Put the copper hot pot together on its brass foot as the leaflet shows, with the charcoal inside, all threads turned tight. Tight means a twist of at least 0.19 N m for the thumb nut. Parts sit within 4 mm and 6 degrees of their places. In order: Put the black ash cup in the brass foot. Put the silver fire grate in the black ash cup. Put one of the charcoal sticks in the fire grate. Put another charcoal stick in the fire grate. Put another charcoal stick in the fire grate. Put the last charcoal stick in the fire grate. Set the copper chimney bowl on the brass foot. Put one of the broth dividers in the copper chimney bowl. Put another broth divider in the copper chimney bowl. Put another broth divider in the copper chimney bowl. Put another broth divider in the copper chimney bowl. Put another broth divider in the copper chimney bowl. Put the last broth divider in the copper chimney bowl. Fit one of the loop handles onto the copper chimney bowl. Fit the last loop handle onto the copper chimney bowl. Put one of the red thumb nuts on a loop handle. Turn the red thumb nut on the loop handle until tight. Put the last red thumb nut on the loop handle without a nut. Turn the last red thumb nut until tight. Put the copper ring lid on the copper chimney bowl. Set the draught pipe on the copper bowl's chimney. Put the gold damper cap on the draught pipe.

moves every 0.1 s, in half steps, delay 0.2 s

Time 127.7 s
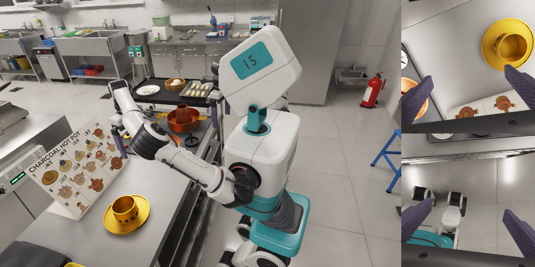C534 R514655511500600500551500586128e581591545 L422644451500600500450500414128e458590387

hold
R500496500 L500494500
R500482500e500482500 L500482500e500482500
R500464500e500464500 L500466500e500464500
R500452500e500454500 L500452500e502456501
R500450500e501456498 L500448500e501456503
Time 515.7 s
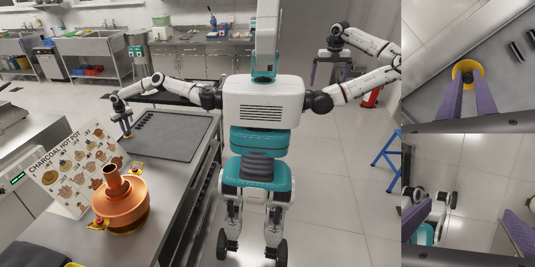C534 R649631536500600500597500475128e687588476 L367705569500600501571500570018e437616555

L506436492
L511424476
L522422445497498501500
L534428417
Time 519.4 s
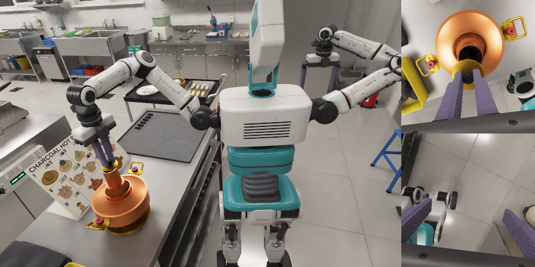C534 R631631525500600500600500496128e681587474 L408632414500600501549500587018e439567482

hold
hold
hold
L494504506
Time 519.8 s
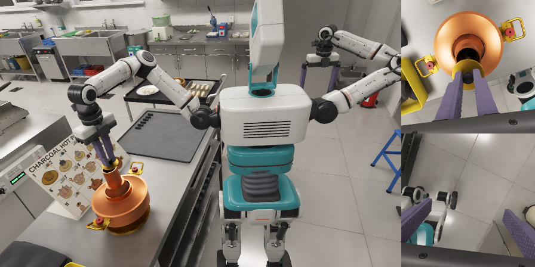C534 R631631525500600500600500496128e681588474 L408632415500600500549500587018e439567484

L486508510
L481510514
L480512515
L488516511
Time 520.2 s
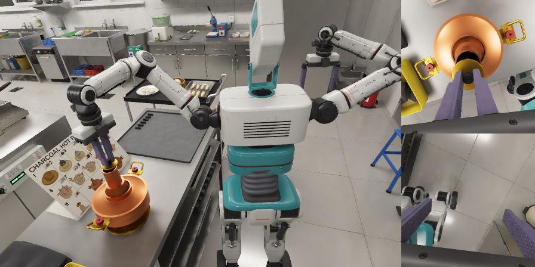C534 R631631525500600500600500496128e681588474 L406633417500600500549500587018e438568484

L494516506
L499510502
hold
hold
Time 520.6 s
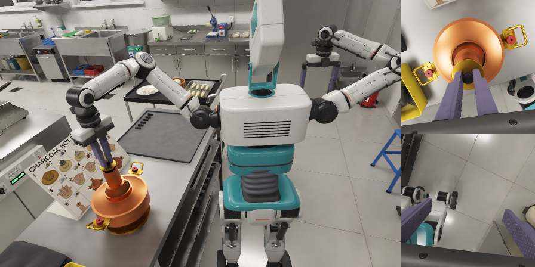C534 R631631525500600500600500496128e681588474 L404636419500600500549500587018e437570486

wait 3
L500502500
L500508500
L500510500
L500510500
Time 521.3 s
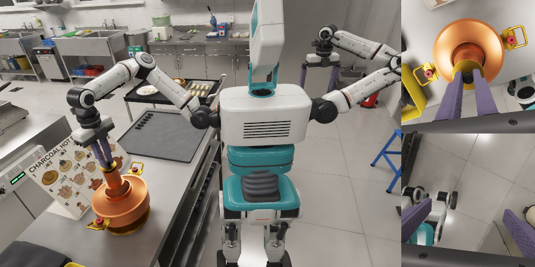C534 R631631525500600500600500496128e681588474 L404637419500600500549500587018e437570486

L500510500
L500510500
hold
hold
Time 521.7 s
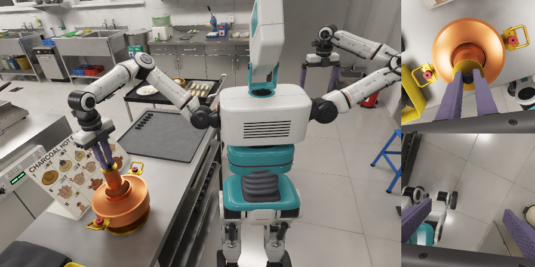C534 R631631525500600500600500496128e681588474 L404639419500600500549500587018e437570486

L500504500500500500511
hold
hold
hold
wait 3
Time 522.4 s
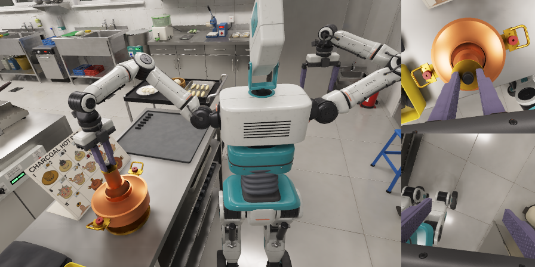C534 R631631525500600500600500496128e681588474 L404640419500600500549500587029e437570486

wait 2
L500484500
L502468501500500500540
L506452506500500500540
L514444512500500500540
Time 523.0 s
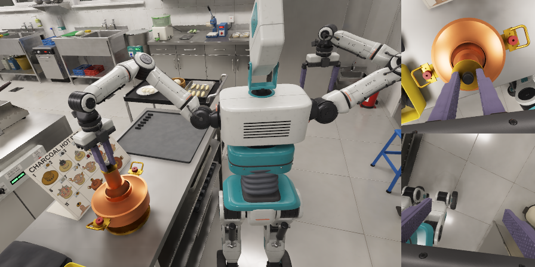C534 R631631525500600500600500496128e681588474 L404639419500600500549500587029e437570486

L536460532500500500540
L559484552500500500533
L569500566e540504577
L572506568
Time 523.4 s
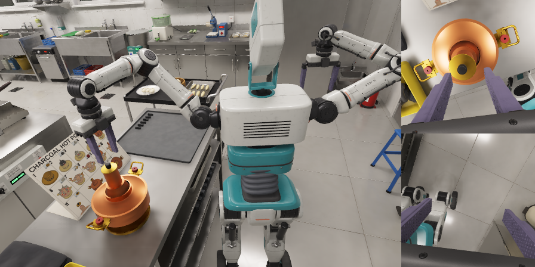C534 R631631525500600500600500496128e681588474 L407629422500600500549500587068e441567489

L573510566
L573510566
L573510566
L572508565
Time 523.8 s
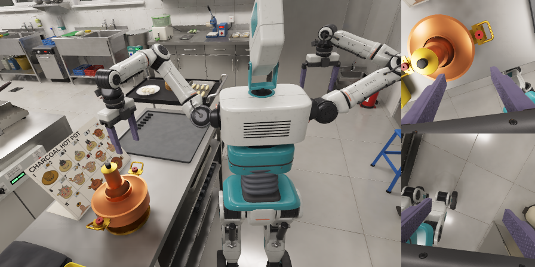C534 R631631525500600500600500496128e681588474 L421629435499600500549501587079e451568506

L565508558
L554508549
L539506536
L526502522
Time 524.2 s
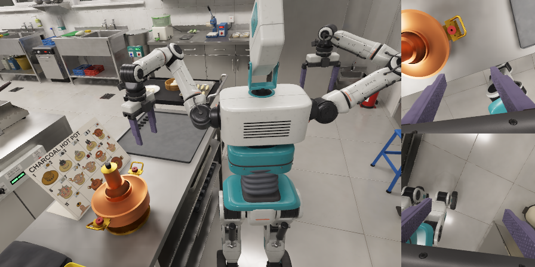C534 R631631525500600500600500496128e681588474 L438631450499600500549501587079e464573521

L514500512
hold
hold
hold
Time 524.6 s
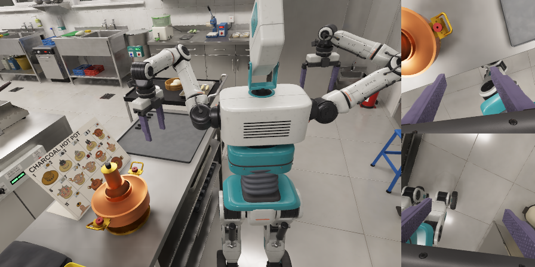C534 R631631525500600500600500496128e681588474 L444632456499600500549501587079e470576526

hold
hold
hold
hold
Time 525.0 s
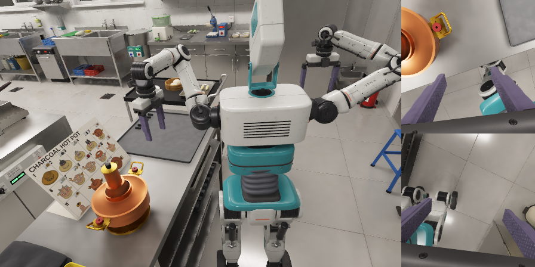C534 R631631525500600500600500496128e681588474 L444632456500600500549500587079e470576526

hold
hold
hold
hold
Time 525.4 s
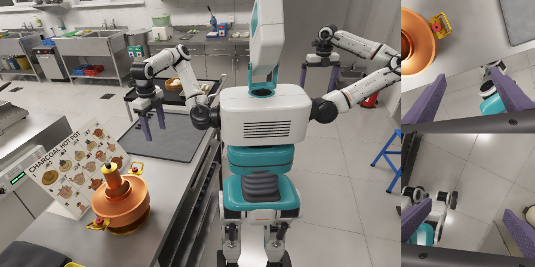C534 R631631525500600500600500496128e681588474 L444632456500600500549500587079e470576526

hold
hold
hold
hold
